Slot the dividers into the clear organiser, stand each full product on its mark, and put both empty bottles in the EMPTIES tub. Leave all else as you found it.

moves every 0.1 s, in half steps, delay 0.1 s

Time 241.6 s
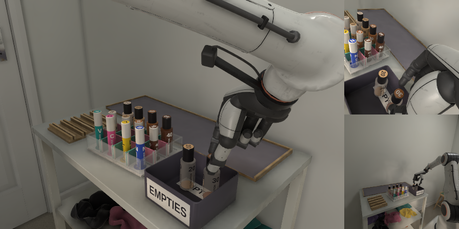C522 R521571371467594506516500599027t522532677i522601678m509561605r486557594l470556585e442486318

R483448484
R469452470
R461464463t500496500i500503500
R459472462t500498500i500501500
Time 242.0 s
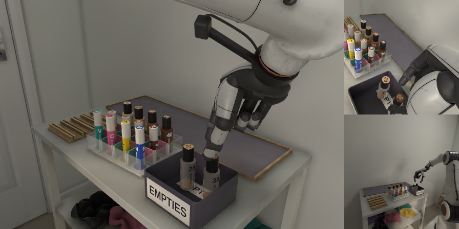C522 R516561366467594506516500599030t522531677i522603678m509561606r486557594l470556585e435483315

R459480462t500495500i500505500
R458482459t500499500i500501500
R458484459t500494500i500506500
R460486460t500499500i500501500
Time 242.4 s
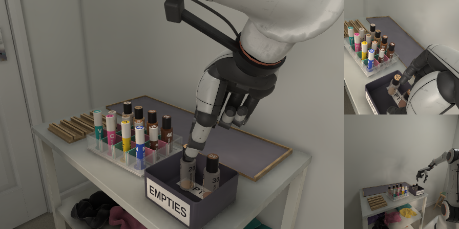C522 R507557358468594506516499599036t522527677i522606679m509561606r486557594l470556585e425480313

R459486462t500494500i500506500
R460486460t500499500i500501500
R461486463t500493500i500506500
R464488466t500499500i500501500
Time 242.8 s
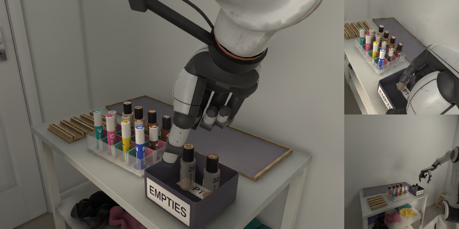C522 R499553350468594506517499599043t522522677i522611679m509561606r486557594l470556585e416478311

R474490474t500495500i500505500
R483494484
R492498493
hold
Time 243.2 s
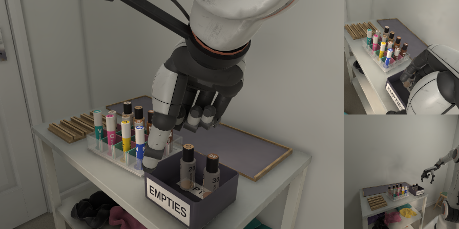C522 R494552345467594506516499599051t522517677i522616679m509561606r486557594l470556585e412477311

hold
hold
hold
hold
